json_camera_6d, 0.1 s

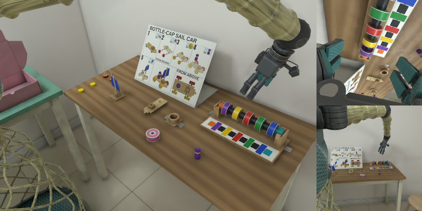R 345 -64 896, -19 61 77, -70 46 -54, 100. Camera 721, -7 -79 -61
{"arm": {"position": [0.345, -0.064, 0.896], "rotation": [0.687, 0.640, -0.344, -0.703, 0.464, -0.539], "gripper": 0.100}}

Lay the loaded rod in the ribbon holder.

{"done": true}
